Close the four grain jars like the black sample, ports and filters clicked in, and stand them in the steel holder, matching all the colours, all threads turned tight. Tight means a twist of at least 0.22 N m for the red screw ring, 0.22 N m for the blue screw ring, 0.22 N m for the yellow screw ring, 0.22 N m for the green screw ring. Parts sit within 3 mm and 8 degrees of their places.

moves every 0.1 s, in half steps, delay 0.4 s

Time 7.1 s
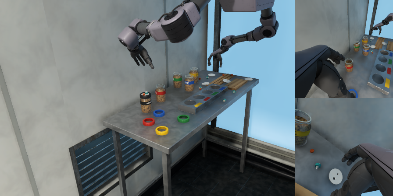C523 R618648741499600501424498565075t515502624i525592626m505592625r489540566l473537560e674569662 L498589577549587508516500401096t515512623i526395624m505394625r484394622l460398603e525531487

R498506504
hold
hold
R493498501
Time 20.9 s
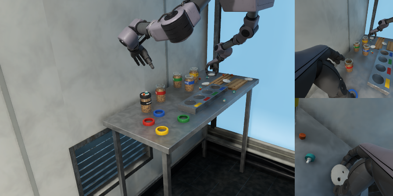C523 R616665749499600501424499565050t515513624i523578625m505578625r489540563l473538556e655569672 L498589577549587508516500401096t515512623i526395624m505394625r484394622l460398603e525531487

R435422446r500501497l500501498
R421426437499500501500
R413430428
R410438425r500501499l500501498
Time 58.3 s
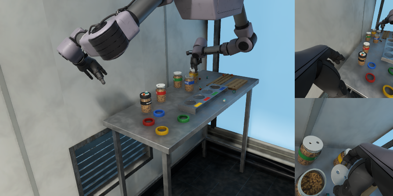C523 R568634681502600503489497599050t515513624i523578625m505578625r488542556l472539551e624573594 L444589531549587508516500401096t515512623i526395624m505394625r484394622l460398603e471531440

R495504494
hold
hold
hold
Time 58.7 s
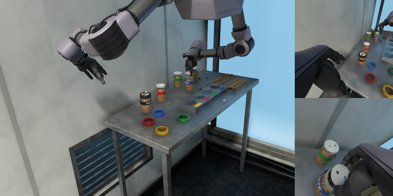C523 R561635674500600503485497599050t515513624i523578625m505578625r488542556l472539551e619576588 L444589531549587508516500401096t515512623i526395624m505394625r484394622l460398603e471531440

R500502500
R500506500499498499500
R500510500
R500512500
R500512500
R500510500
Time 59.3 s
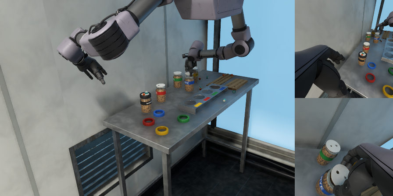C523 R561636674500600503484497599050t515513624i523578625m505578625r488542556l472540551e619576588 L444589531549587508516500401096t515512623i526395624m505394625r484394622l460398603e471531440

R500510500
R500512500
R500510500
hold
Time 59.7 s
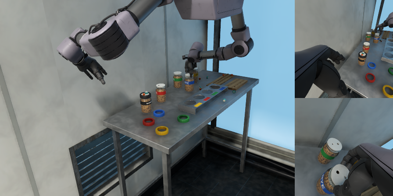C523 R561638674500600502484498599050t515513624i523578625m505578625r488542556l472539551e618576588 L444589531549587508516500401096t515512623i526395624m505394625r484394622l460398603e471531440

R500500500
hold
hold
hold
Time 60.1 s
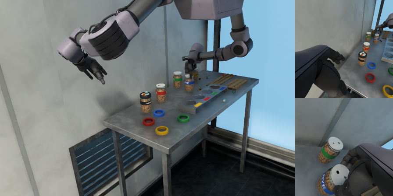C523 R561640674500600503484498599050t515513624i523578625m505578625r488542556l472539551e617576588 L444589531549587508516500401096t515512623i526395624m505394625r484394622l460398603e471531440

R501500499
hold
Rt501515498i500494499m500493498r500501500l500501500
Rt500506500i500498500m500497500
R500500500500498500500t500499500i500501500m500501500r500499500l500499500
Rr500499500l500499500
Rt500499500i500501500
Rm500501500
Rt500498500i500502500m500503500
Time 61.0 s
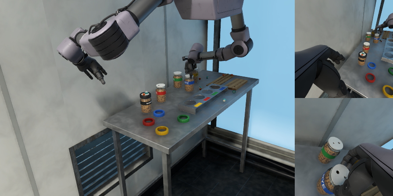C523 R561640674500600502484498599051t515512625i523579625m505578625r488543556l472540551e617576588 L444589531549587508516500401096t515512623i526395624m505394625r484394622l460398603e471531440

Rt500494500i501507500m500507500r500500502l500500502
Rt500496500r500499505l500499505
Ri500504500r500500506l501498505
Rr500499506l500499505
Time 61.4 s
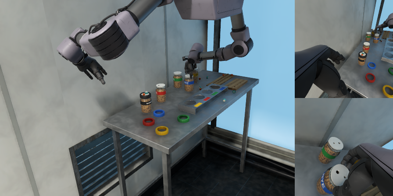C523 R561640674500600502483498598054t515511625i524580625m505580625r488542556l472539551e617576588 L444589531549587508516500401096t515512623i526395624m505394625r484394622l460398603e471531440

Rt500501500r500499505l500500504
R500488500l500500503
R500476500499500501500r500500502
R500472500497500500500
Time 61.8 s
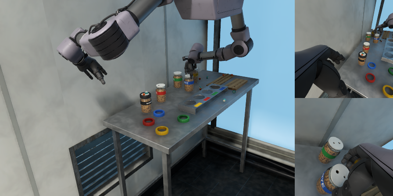C523 R561640674500600502483498599065t515507625i524587625m505586625r489541561l473538556e617576588 L444589531549587508516500401096t515512623i526395624m505394625r484394622l460398603e471531440

R500474500496500501500
R499482501
R501492501
hold
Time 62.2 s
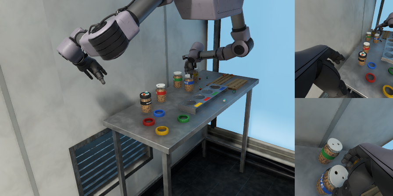C523 R561637674500600502483498599064t515507625i524587625m505586625r489540566l473538559e619575588 L444589531549587508516500401096t515512623i526395624m505394625r484394622l460398603e471531440

hold
hold
Rt500498500i500502501m500496499
Rt500493500i501508501m500482491
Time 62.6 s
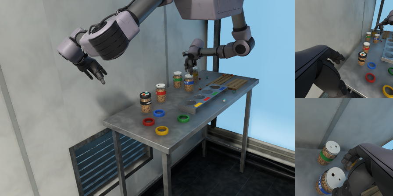C523 R561634674499600500483500599064t515507625i524586625m505586625r489540566l473538559e620575589 L444589531549587508516500401096t515512623i526395624m505394625r484394622l460398603e471531440

Rt500486500i501514501m500462471
Rt500483499i501515499m500463456
Rt501487498
Rm500493481
Rm500498493
Rt500499500m500500495
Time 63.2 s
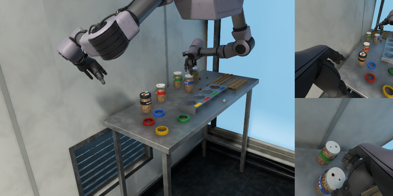C523 R561634674499600500483500599065t514497625i525598626m505557607r489540566l473538559e620575589 L444589531549587508516500401096t515512623i526395624m505394625r484394622l460398603e471531440

R500500500500498500500m500500496
R497494500500486500500
R497490500499470499500m500500499
R497490500499452499500
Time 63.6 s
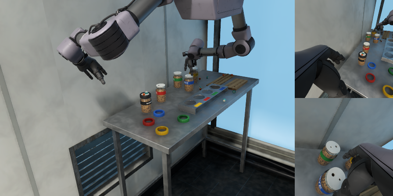C523 R561634674499600500483500599071t515488623i526605625m505543578r489540566l473538559e620575589 L444589531549587508516500401096t515512623i526395624m505394625r484394622l460398603e471531440

R496492501500440500500
R496494501500436500500
R496496501500436500500
R494496500500436500500
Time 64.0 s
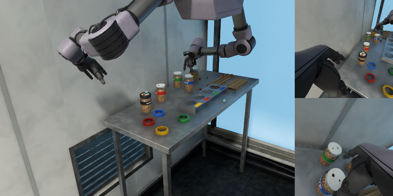C523 R561632674500600500468500595071t515487623i526605625m505543575r489540566l473538559e624573592 L444589531549587508516500401096t515512623i526395624m505394625r484394622l460398603e471531440

R494496500499442501500
R496496501499460501500
R499498501500480500500
hold
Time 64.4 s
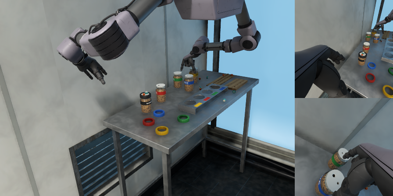C523 R560631674501600500430500571071t515488623i526605625m505543575r489540566l473538559e633568601 L444589531549587508516500401096t515512623i526395624m505394625r484394622l460398603e471531440

R501500499499498501500
hold
R500500500500500500500
hold
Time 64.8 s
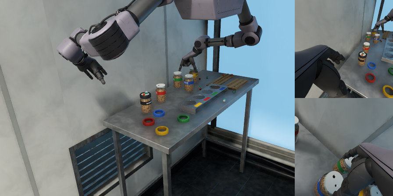C523 R559631674501600501414500552071t515488623i526605625m505543575r489540566l473538559e635565606 L444589531549587508516500401096t515512623i526395624m505394625r484394622l460398603e471531440

hold
hold
B500494500
B500482500
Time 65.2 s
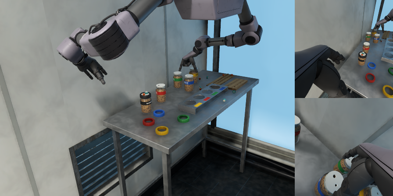C523 R559631674500600500414500551071t515488623i526605625m505543575r489540566l473538559e636565606 L444589531549587508516500401096t515512623i526395624m505394625r484394622l460398603e471531440

B500468500
B500456500
B500447500
B500440500
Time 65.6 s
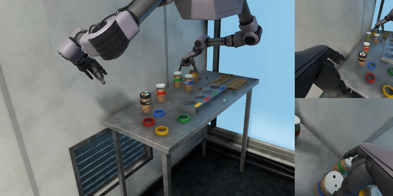C523 R559631675500600500414500551071t515488623i526605625m505543575r489540566l473538559e637565608 L444589531549587508516499401096t515512623i526395624m505394625r484394622l460398603e473531442

B500436500
B500437500
B500439500
B500444500
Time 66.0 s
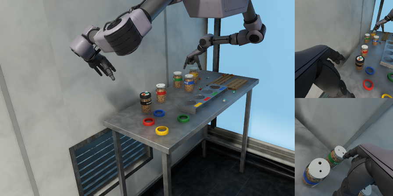C523 R572631690500600500414500551071t515488623i526605625m505543575r489540566l473538559e651565624 L457589546549587508516500401096t515512623i526395624m505394625r484394622l460398603e487531459

B500454500
B500466500
B500478500
hold
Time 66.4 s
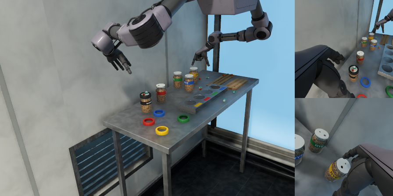C523 R590631710500600500414500551071t515488623i526605625m505543575r489540566l473538559e668565644 L475589567549587508516500401096t515512623i526395624m505394625r484394622l460398603e504531478

hold
B500500500
Rm500500501
Ri500501500m500502513
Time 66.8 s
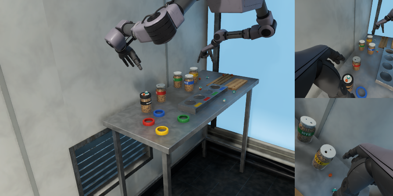C523 R599631721500600500414500551071t515488623i526605625m505543575r489540566l473538559e675565652 L484589577549587508516500401096t515512623i526395624m505394625r484394622l460398603e511531486

Rm500517537
Rm500541547
Rm500553535
Rm500543514
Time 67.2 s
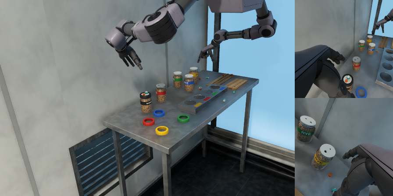C523 R599631720500600500414500551071t515488623i526605625m505543575r489540566l473538559e675565652 L484589577549587508516500401096t515512623i526395624m505394625r484394622l460398603e511531486

Rm500528502
hold
Ri500499500m500502500
R500498500t500504501i500496500m500491500
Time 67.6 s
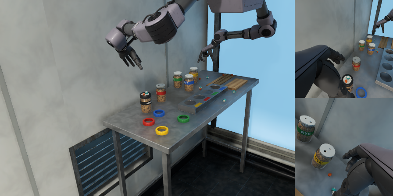C523 R598631720500600500414500551093t515488623i526604625m505587625r489540566l473538559e675565652 L483589577549587508516500401096t515512623i526395624m505394625r484394622l460398603e511531486

R500494500t500507501i499494500m500488500
R499490501t500510501i499494499m500488500
R498490504t500510501i499494499m500490500
R497494506t499511500i499493499m500490500
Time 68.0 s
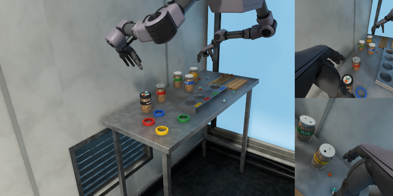C523 R598631720500600500414500551096t515488623i526602626m505604625r489540566l473538559e675565652 L483589577549587508516500401096t515512623i526395624m505394625r484394622l460398603e511531486

R496498507t499511500i499492500m500489500
R493506510t500511500i499490500m500489500
R490514512t500511500i499489500m500489500
R487520515t500511500i499489500m500489500
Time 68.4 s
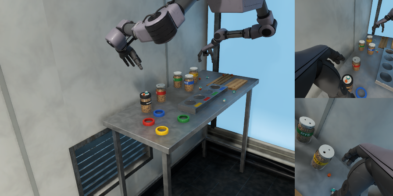C523 R598629721500600500414500551077t515499625i525593626m505589625r489540566l473538559e676565653 L483589577549587508516500401096t515512623i526395624m505394625r484394622l460398603e511531486

R485524517t500510500i499489500m500490500
R487528518t500510500i499489500m500495500
R487532518t500509500i499495500m500496500
R485536517t500503500i500495500
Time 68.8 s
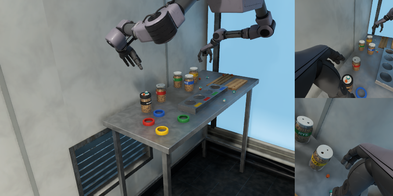C523 R597631723500600500414500551050t515513625i524580626m505576625r489540566l473538559e672567654 L483589577549587508516500401096t515512623i526395624m505394625r484394622l460398603e511531486

R487536515t500504500
R488536511t500503499i500496499m500498499
R490536510t501509498i500494499m500496499r500500498l500500498
R490534507t500501500i500499500m500501500r500500501l500500501
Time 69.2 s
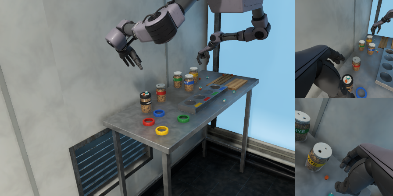C523 R594637727500600500414500551030t515524625i522570626m505568625r489540566l473538559e664570654 L483589577549587508516500401096t515512623i526395624m505394625r484394622l460398603e511531486

R493532504i500502501r500500501l500500501
R496530501l500500501
R496528498m500501500
R496524498
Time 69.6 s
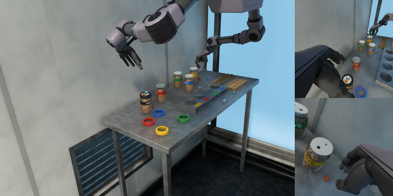C523 R591645729500600500414500551020t515530623i522564625m505564625r489540565l473538559e657572655 L483589577549587508516500401096t515512623i526395624m505394625r484394622l460398603e511531486

R497522497
R497518497
R499516499
R499512499
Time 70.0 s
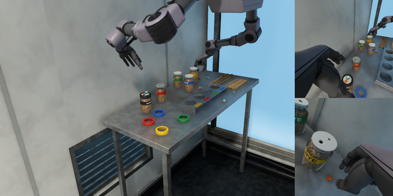C523 R590651729500600500414500551025t515527624i522567626m505567625r489540566l473538560e653573655 L483589577549587508516500401096t515512623i526395624m505394625r484394622l460398603e511531486

R499510499
R499506499
hold
hold
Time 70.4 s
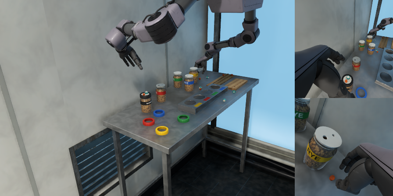C523 R589655729500600500414500551025t515527624i522567626m505567625r489540566l473537560e650574655 L483589577549587508516500401096t515512623i526395624m505394625r484394622l460398603e511531486

R500506497
R500514497
R499520496499500501500
R497522497
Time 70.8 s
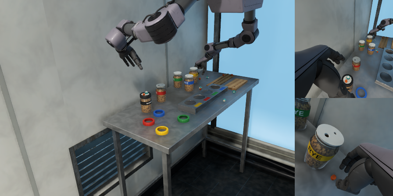C523 R589656729500600500414500551025t515527624i522567626m505567625r489540566l473537560e650574655 L483589577549587508516500401096t515512623i526395624m505394625r484394622l460398603e511531486

R497522497
R497522497t500502500i500496499m500499500
R499522496t500506500i499493499m500495500
R499518496
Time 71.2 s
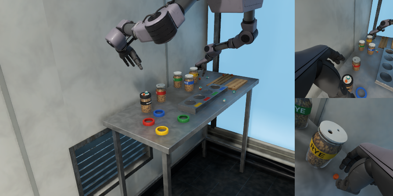C523 R589660728500600500414500551025t515527624i522567626m505567625r489540566l473537560e648575655 L483589577549587508516500401096t515512623i526395624m505394625r484394622l460398603e511531486

R499510499t500505500i500496500m500495500
Rt500505500i500496500m500495500
Rt500504500i500496500m500495500
Rt500505500i500496500m500495500
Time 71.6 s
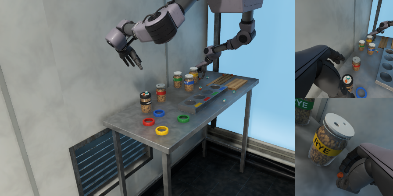C523 R589664727500600500414500551016t515531624i522561625m505563625r489540566l473537560e645575655 L483589577549587508516500401096t515512623i526395624m505394625r484394622l460398603e511531486

Rt500500499i500501500m500495500
Rt500502500i500499500m500499500
Rt501508498i500496499m500498499r500500499l500500499
Rt501513496i499494498m500497497r500500497l500500497
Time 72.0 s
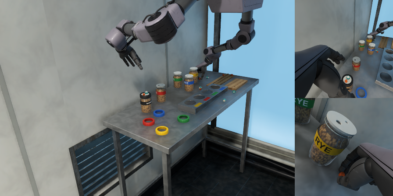C523 R589664727500600500414500551008t515535625i521558625m505558625r489540566l473537560e644575655 L483589577549587508516500401096t515512623i526395624m505394625r484394622l460398603e511531486

Rt501511497m500497498
Rt501511497m500496498r500500497
R500498500t501510497m500495498r500500497l500500498
R500482500500498500500i500494498l500500498
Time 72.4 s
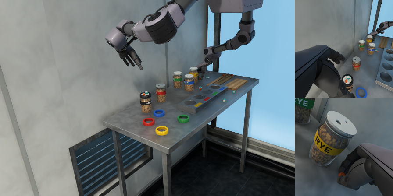C523 R589664727500600500414500551007t515536625i521558626m505557625r489540565l473538559e644575655 L483589577549587508516500401096t515512623i526395624m505394625r484394622l460398603e511531486

R500460500500496500500r500500497l500500498
R500432500500492500500t501511496r500500497l500500498
R500412500500486500500l500501498
R494398497500482500500t501512496i499493498m500494498r500501497l500501498
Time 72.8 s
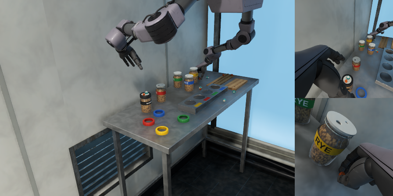C523 R589663727500600500414500551006t515537625i521558625m505557625r489540561l473538556e645575655 L483589577549587508516500401096t515512623i526395624m505394625r484394622l460398603e511531486

R488398493500480500500t502513495i499492497m500493497l500501498
R467412479499480501500l500501498
R446436463499480501500r500501499
R421462445499478501500m500494497l500501499
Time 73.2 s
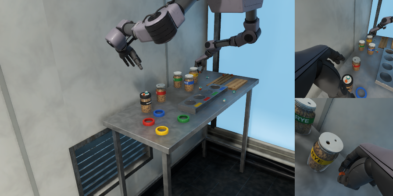C523 R588646727500600500410500543006t515537624i521558625m505557625r488541558l473538553e656573655 L483589577549587508516500401096t515512623i526395624m505394625r484394622l460398603e511531486

R406476435499476499500
R402482433499476499500
R400482432500476500500
R403484432500478500500
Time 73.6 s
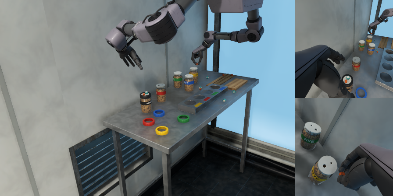C523 R578632719500600500404500529005t515537624i521557625m505557625r488542556l472539551e654574653 L484589577549587508516500401096t515512623i526395624m505394625r484394622l460398603e511531486

R407490436500480500500
R422506447499484501500
R443524460499486501500
R471532478500492500500
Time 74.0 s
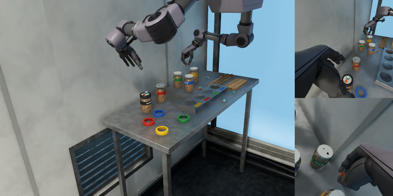C523 R557628705500600500401500512005t515537624i521557625m505557625r488542556l472540551e634578643 L483589577549587508516500401096t515512623i526395624m505394625r484394622l460398603e511531486

R488530493500496500500
R499522499500498500500
R500510500
hold
